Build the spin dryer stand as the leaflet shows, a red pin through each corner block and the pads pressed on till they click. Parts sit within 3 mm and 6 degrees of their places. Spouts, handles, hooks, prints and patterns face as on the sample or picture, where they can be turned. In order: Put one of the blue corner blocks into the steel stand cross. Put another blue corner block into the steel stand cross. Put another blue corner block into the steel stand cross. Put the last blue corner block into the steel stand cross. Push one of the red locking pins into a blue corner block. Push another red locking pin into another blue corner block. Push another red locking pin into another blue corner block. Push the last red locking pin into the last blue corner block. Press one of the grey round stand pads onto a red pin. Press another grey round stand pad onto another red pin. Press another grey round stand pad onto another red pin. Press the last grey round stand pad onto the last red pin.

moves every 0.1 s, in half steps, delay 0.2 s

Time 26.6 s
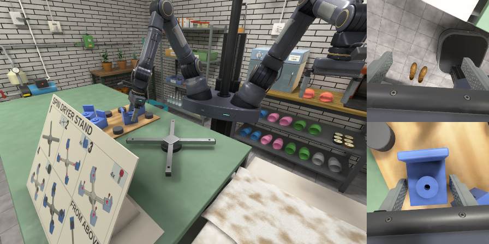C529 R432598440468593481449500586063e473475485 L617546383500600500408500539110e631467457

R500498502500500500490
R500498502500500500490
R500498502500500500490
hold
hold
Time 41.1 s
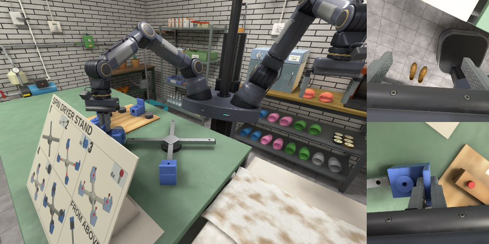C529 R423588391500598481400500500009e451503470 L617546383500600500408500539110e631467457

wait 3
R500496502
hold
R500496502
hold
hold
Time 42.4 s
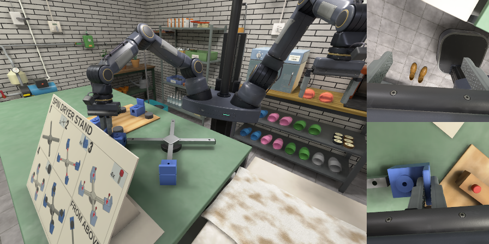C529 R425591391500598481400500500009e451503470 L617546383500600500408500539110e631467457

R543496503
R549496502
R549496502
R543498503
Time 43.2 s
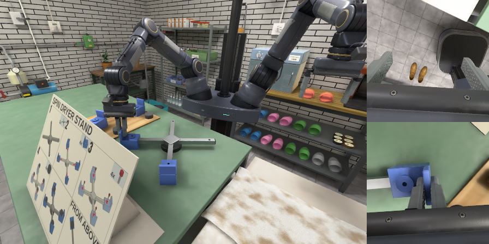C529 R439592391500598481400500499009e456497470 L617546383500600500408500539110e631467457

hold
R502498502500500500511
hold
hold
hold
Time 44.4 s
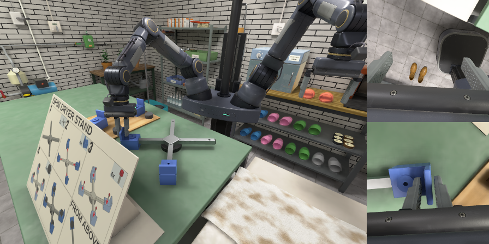C529 R440591391500598481400499499020e456497470 L617546383500600500408500539110e631467457

R487428517500466500500
R473424531500452500500
R450440553500444500500
R432466573500440500500
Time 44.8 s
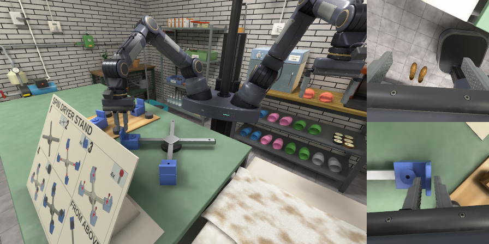C529 R438581393503598481402499483024e455494475 L617546383500600500408500539110e631467457

R421492585500438498500e459522554
R418506587500436500500e456530548
R418512587500436500500
R421510583500436500500
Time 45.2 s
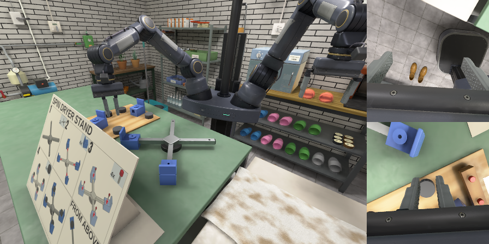C529 R424575407511598484418500443025e447497487 L617546383500600500408500539110e631467457

R424510578500440500500
R433510571500448502500
R452506553500462502500
R466504538502472502500
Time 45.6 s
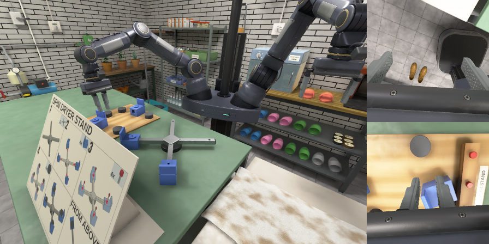C529 R408578424517598490449500414025e441503493 L617546383500600500408500539110e631467457

R483502519
R495500507500496500500
hold
hold
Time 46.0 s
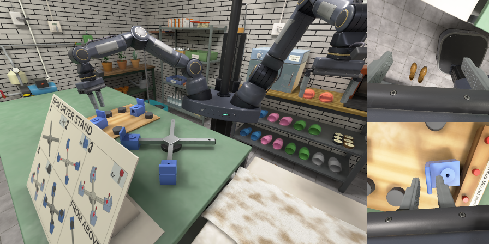C529 R401579430518598493464500407025e440506493 L617546383500600500408500539110e631467457

hold
hold
hold
R504498501
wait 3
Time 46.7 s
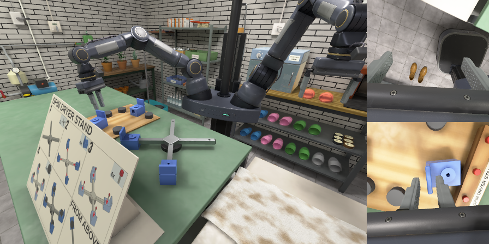C529 R402579430518598493464500407025e440505494 L617546383500600500408500539110e631467457

R500524500
R500546498500498500500
R500554500
R500540500
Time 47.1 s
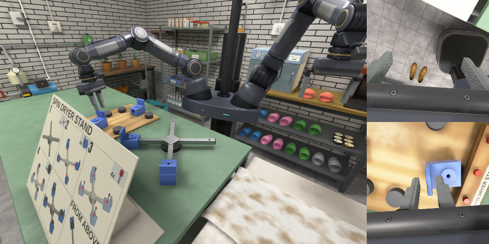C529 R402584430518598493464500407025e439508493 L617546383500600500408500539110e631467457

R500522502
hold
hold
R502498500500500502476
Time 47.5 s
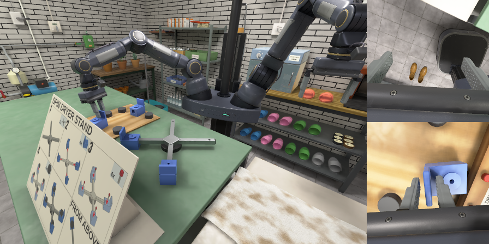C529 R401589430518598493464500407025e438510493 L617546383500600500408500539110e631467457

hold
hold
hold
hold
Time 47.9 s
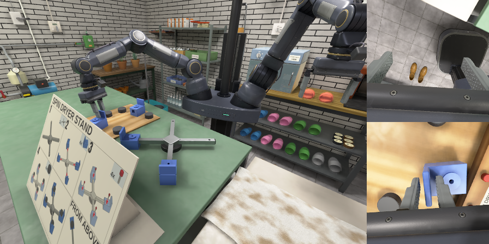C529 R401589430517598494464500407015e438510492 L617546383500600500408500539110e631467457

hold
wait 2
R505474503498498500500
R513450506500496500500
R543436515500492500500
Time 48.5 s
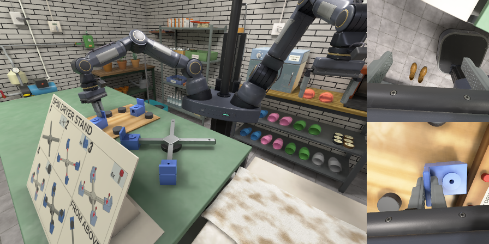C529 R401588430518598494465500406009e438509493 L617546383500600500408500539110e631467457

R579444525500488500500
R610462536500486500500
R625486539500486500500
R631500540500486498500e545440549
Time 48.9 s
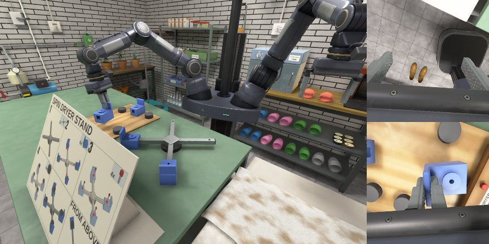C529 R415578434517598495472500404009e445496500 L617546383500600500408500539110e631467457

R631500542500486500500e548446544
R631500542500486500500
R631500542500486500500
R633500542500486498500
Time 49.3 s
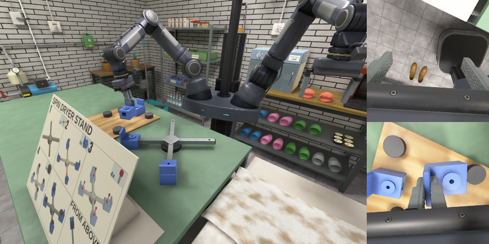C529 R442578442517598497481500402009e456484509 L617546383500600500408500539110e631467457

R631500542500486498500
R629500540500486498500
R625504539500486500500
R616520535500486500500
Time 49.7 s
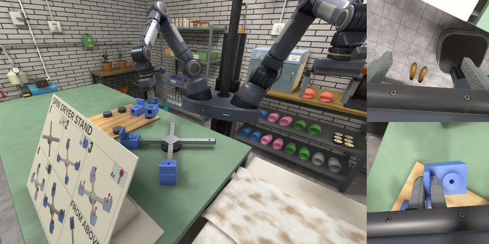C529 R468578451518598498491500400009e468475514 L617546383500600500408500539110e631467457

R590538529500488500500
R558548518500490498500
R526544508500494498500
R507526503
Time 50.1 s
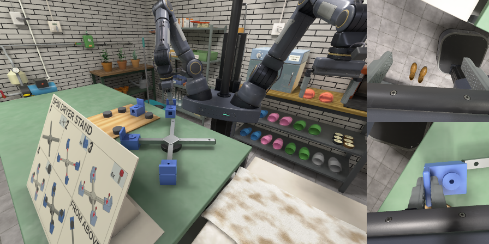C529 R488585456518598500500500400009e469474513 L618546383500600500408500539110e631467457

hold
hold
hold
hold
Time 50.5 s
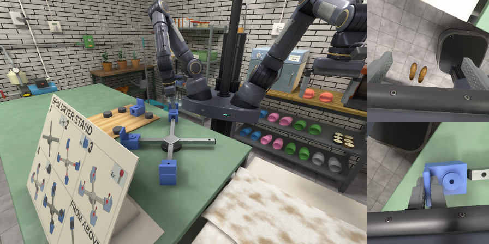C529 R488589457518598500501500400009e466475510 L617546383500600500408500539110e631467457

hold
R498498502
R496500503
hold
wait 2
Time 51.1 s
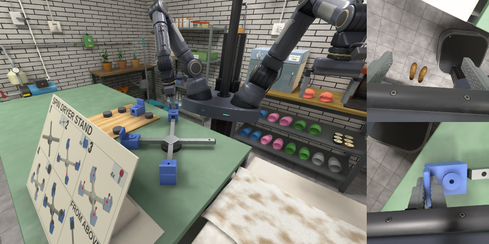C529 R488589457518598500501500400009e466475510 L617546383500600500408500539110e631467457

R501508496
R502516489
R503514481
R502504475498498500500
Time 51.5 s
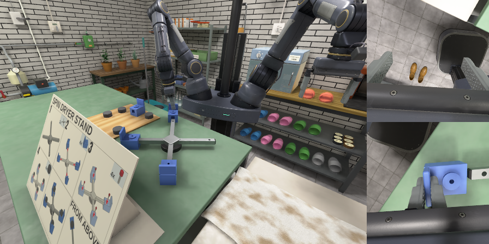C529 R488591456518598500501500400009e464477508 L617546383500600500408500539110e631467457

R502498467
R501498459
R500498455
R500498455
